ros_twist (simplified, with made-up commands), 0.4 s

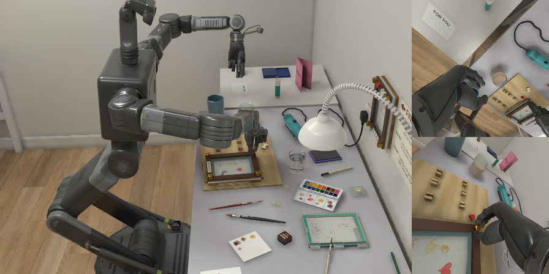R 458 2 54, 0 -1 -100, 33 95 0, 12, tips 15 33 124, 23 60 125, 6 60 126, -10 42 56, -22 42 51. L 421 401 201, -9 -88 -47, -5 -46 88, 23, tips 15 -27 124, 24 -66 125, 6 -66 125, -10 -40 66, -21 -39 59. Base. Camera 380 -1607 1117, -5 85 -53, 100 3 -5

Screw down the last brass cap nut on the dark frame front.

right_twist: {linear: {x: -0.002, y: 0.001, z: 0.000}, angular: {x: 0.00, y: 0.01, z: -1.21}}
right_gripper: {position: 0.000}
right_thumb: {thumb_x: 0.001, thumb_y: -0.002, thumb_z: 0.001}
right_index: {index_x: 0.000, index_y: 0.000, index_z: 0.001}
right_middle: {middle_x: 0.000, middle_y: 0.000, middle_z: 0.000}
right_ring: {ring_x: 0.000, ring_y: 0.000, ring_z: 0.000}
right_little: {little_x: 0.000, little_y: 0.000, little_z: 0.000}
left_twist: {linear: {x: 0.000, y: 0.000, z: 0.000}, angular: {x: 0.00, y: 0.00, z: 0.00}}
left_gripper: {position: 0.024}
left_thumb: {thumb_x: 0.000, thumb_y: 0.000, thumb_z: 0.000}
left_index: {index_x: 0.000, index_y: 0.000, index_z: 0.000}
left_middle: {middle_x: 0.000, middle_y: 0.000, middle_z: 0.000}
left_ring: {ring_x: 0.000, ring_y: 0.000, ring_z: 0.000}
left_little: {little_x: 0.000, little_y: 0.000, little_z: 0.000}
cmd_vel: {linear: {x: 0.000, y: 0.000}, angular: {z: 0.000}}
